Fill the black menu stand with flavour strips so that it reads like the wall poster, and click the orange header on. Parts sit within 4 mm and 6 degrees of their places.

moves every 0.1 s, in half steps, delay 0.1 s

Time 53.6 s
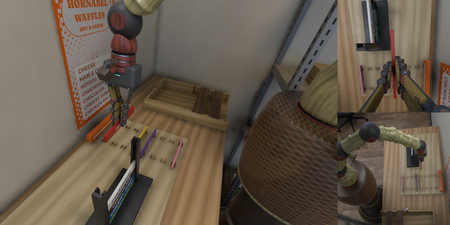C535 R475589359497599490405500531007e549444365

R524452397
R525458394498500501500
R525468394
R526480400
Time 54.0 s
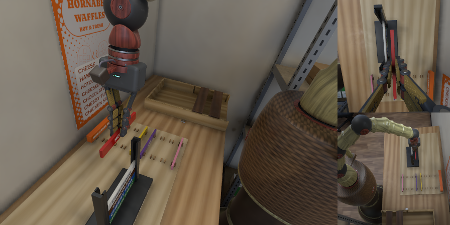C535 R479580338497599490405500531007e556437354

R520500425
R512512451
R507514477
hold
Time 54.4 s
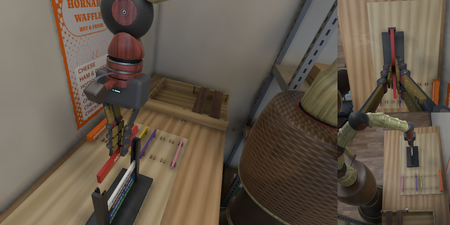C535 R482581324497599490405500531007e558437346

hold
hold
hold
R503512501
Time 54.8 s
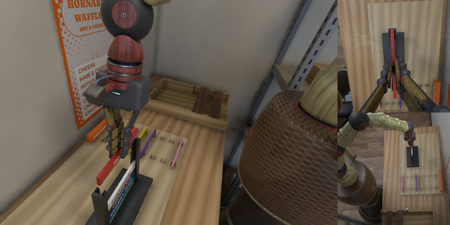C535 R482581324497599489405500531007e558437346

R502530503
R502540503
R501538502
R503548501
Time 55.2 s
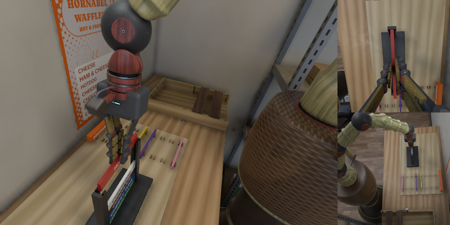C535 R482588324497599489405501531007e555440346

R505566501
R505574501
R503570501
R503554501
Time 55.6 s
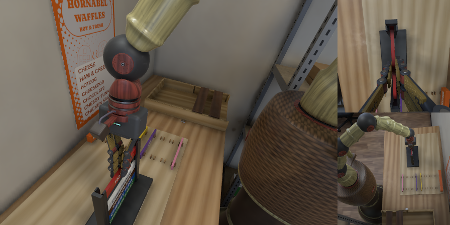C535 R482601324497599489405501531007e549447344

R504536502500500500512
R504514502
R504502502
hold
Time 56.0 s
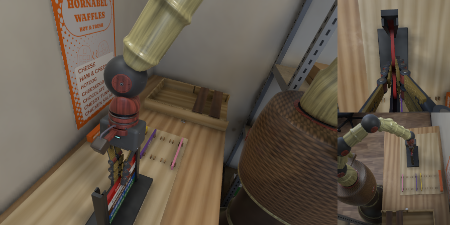C535 R482608324497599489405501531007e545453344

hold
hold
hold
hold
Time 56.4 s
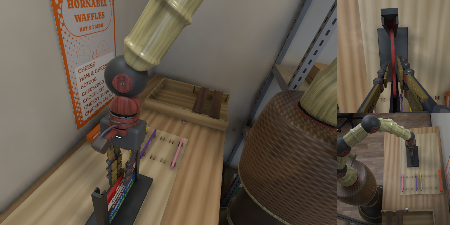C535 R482608324497599489405501531019e545453344

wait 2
R504474500
R505448501
R506414506
R512398512
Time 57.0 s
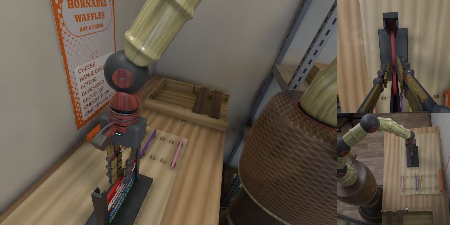C535 R482604324497599489405501531019e547450344

R523394526
R537406543
R555436565
R566468579
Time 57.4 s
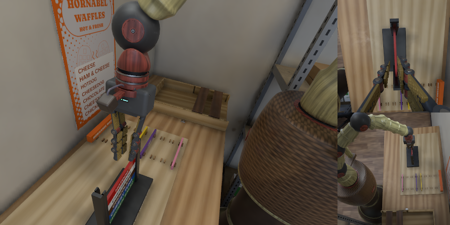C535 R486585329497599489405500531019e558437348

R572504585
R570526586
R570546582e495506538
R566552579e488514538
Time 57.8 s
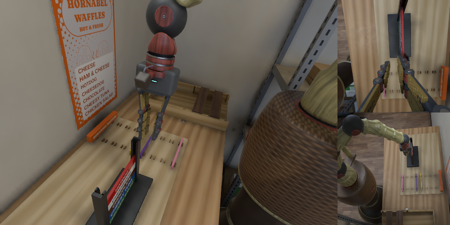C535 R499583345497599488405500531019e566431357

R564560576e483522538
R563566574e480530540
R560568569
R559572567
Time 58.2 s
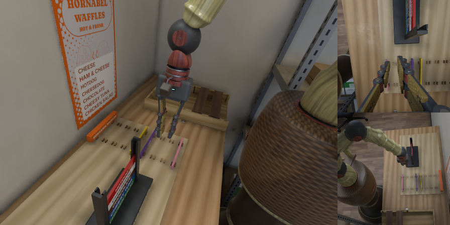C535 R512596360497599488405501531019e564434365

R555576565
R551580562
R546582554501498502500
R541580545
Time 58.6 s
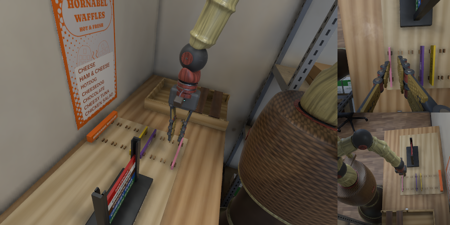C535 R522611373497599488405501531019e560444374

R531568533
R519550519
R510526508
hold
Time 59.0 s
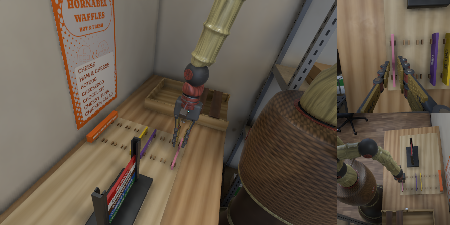C535 R528626381497599488405501530019e558456381

hold
hold
hold
R500512500
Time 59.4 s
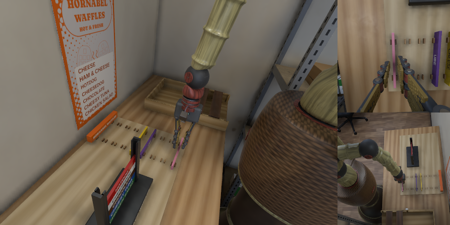C535 R529627381497599488405501530019e558457381

R500528500
R502540499
R504540500
R504534500
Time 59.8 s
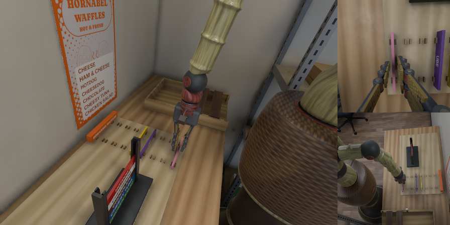C535 R528632381497599488405501530019e556462381

R504524500
R503510501
hold
hold
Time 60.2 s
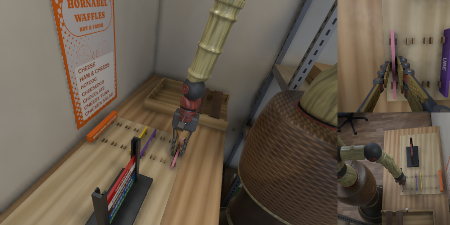C535 R528638381497599488405501530019e555467382

R504498500500502500481
hold
hold
hold
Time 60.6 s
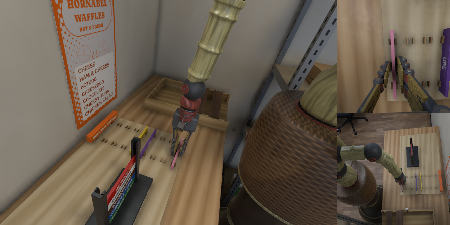C535 R528638381497599489405501531019e555467382

hold
hold
hold
hold
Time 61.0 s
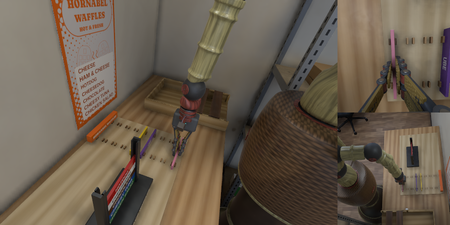C535 R528638381497599489405501531008e555467382

hold
hold
hold
hold
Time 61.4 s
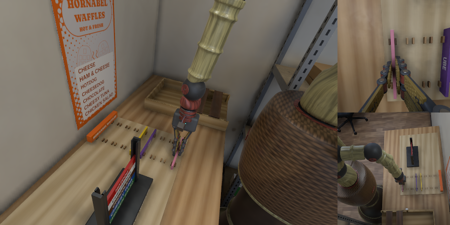C535 R528638381497599489405501531007e555467382

R503482501
R502468499
R499448498
R500434496
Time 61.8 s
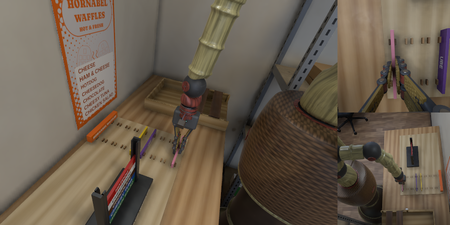C535 R528634381497599489405501531007e556465381

R493414488
R487400478
R475396466
R469398456
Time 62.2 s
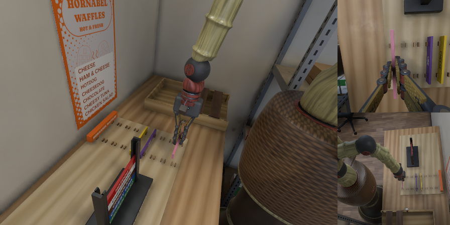C535 R526617378496599489405500531007e559450378

R461406447
R455410441
R449418435
R447424431
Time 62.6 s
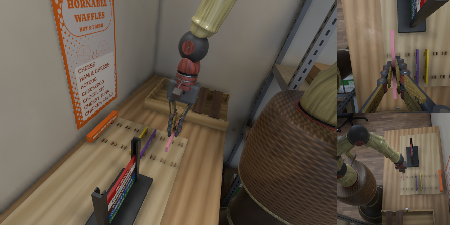C535 R517599367497599489405500531007e563436370

R442432427
R440436424
R438444420
R435448420
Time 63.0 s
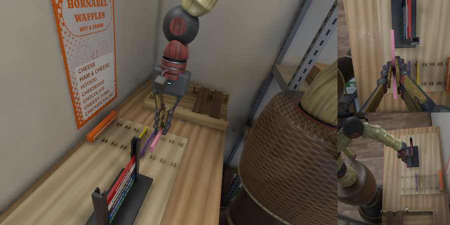C535 R505586352497599489405501531007e566430361

R436458417
R435464415
R436478417
R439490422
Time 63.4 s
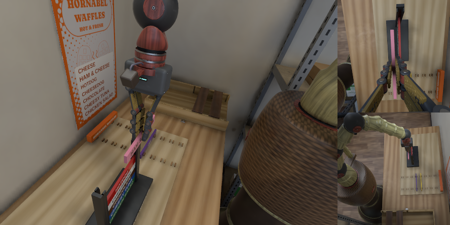C535 R491578335498599489405501530007e563430352

R456508442
R473518463
R491516485
hold
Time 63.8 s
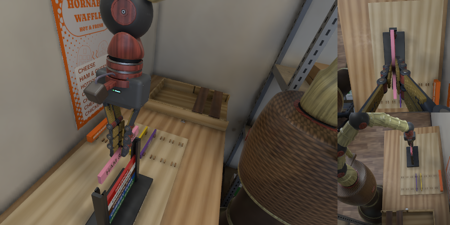C535 R482581324498599489405501530007e557435346

hold
hold
hold
R502512499
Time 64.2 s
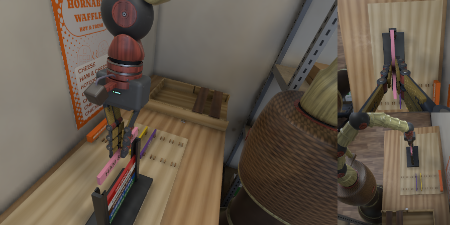C535 R482581324497599489405501531007e557436346

R503526501
R504534502
R504530502
R505536501
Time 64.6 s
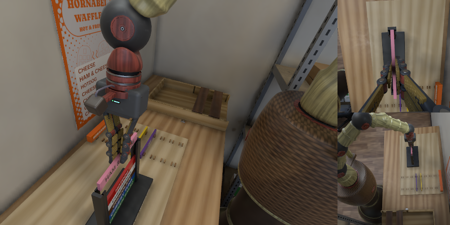C535 R482587324497599489405501530007e554438345

R504544500
R505550501
R503550501
R503540501
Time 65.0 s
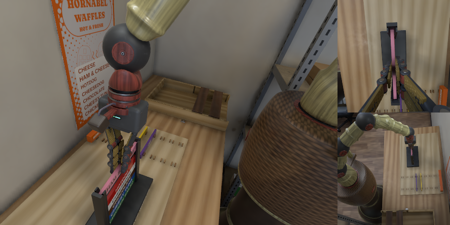C535 R482596324497599489405501530007e550444345

R504530502499500503512
R504512502
hold
R504496502500500500500
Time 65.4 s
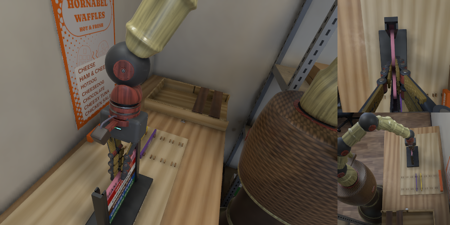C535 R482602324496599488405500531007e547448344

R503496501
hold
hold
hold
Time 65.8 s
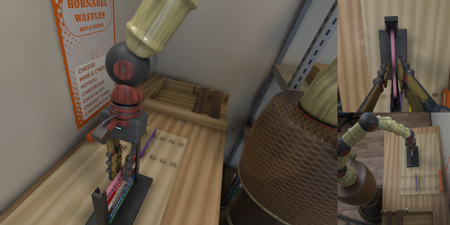C535 R482602324497599488405500531019e547448344

hold
R503472501
R504448502
R503418510
R509410523
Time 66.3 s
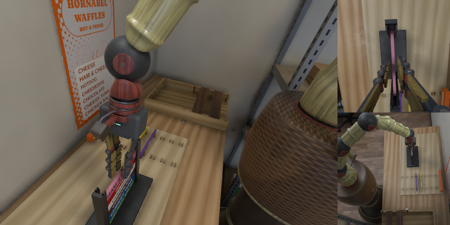C535 R482598324496599488405500530019e549445345

R504412549
R508430575
R507460596
R508490607
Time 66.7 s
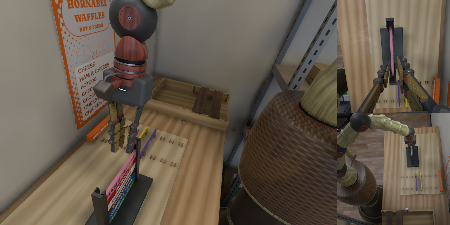C535 R483582333496599488405500531019e557435351

R509516609
R507526605
R509536600
R509546597
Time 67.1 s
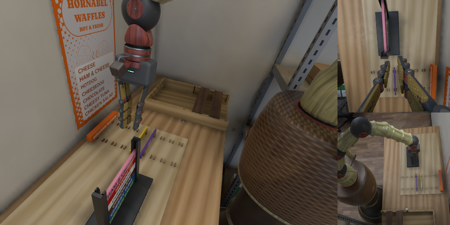C535 R484583354497599488405501530019e557435361

R510556594
R508560591503500501500
R509566585
R506572580
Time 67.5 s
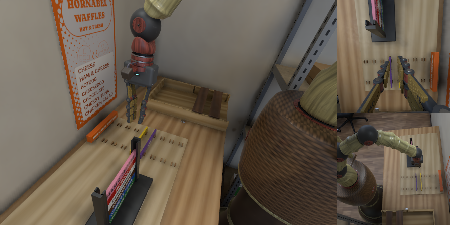C535 R485594373497599488405501530019e552442372

R509580574
R507584566
R506586552
R505586539
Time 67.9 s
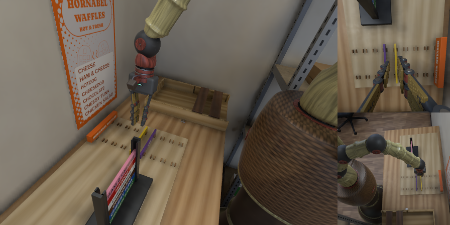C535 R486610388497599488405501531019e545454382

R504572523
R503550512
R502524503
hold
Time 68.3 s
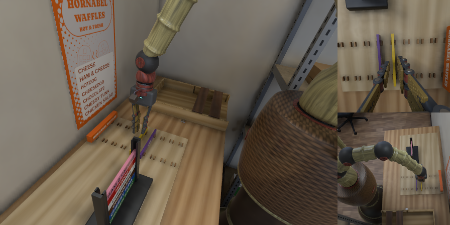C535 R486626394497599488405501531019e540465387

hold
hold
hold
R503512501
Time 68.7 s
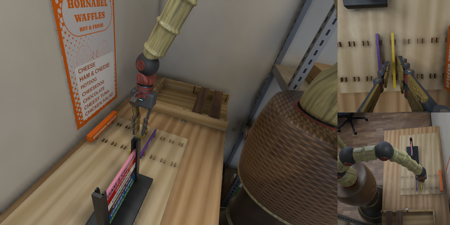C535 R486627394497599488405500531019e539466387

R502528499
R503542498
R500540500
R503534501
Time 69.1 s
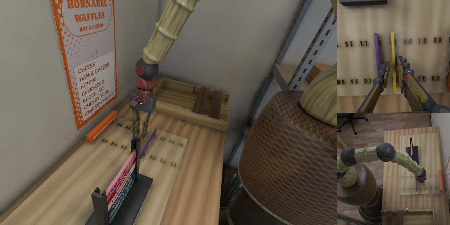C535 R486632394497599489405500530019e537471387

R503524501
R503510501
R503500501
hold
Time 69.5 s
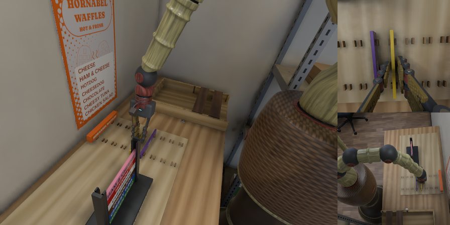C535 R486638394497599488405501531019e535476388

R503496501500498500481
R503496501
R503496501500500500500
hold
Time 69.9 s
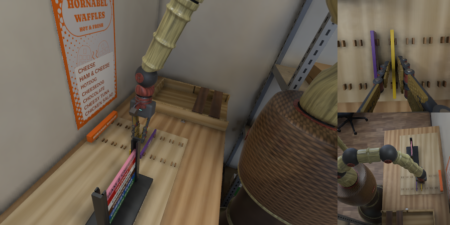C535 R486638394497599488405501530019e535476388

hold
hold
hold
hold
